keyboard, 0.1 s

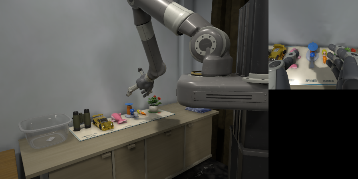R 6 235 1238, -44 61 66, 83 0 56, 94, tips 0 -60 176, 30 58 178, 0 58 178, -30 58 178. Base. Camera 421, -1 17 99, 100 4 0

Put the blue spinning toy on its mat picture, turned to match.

esc
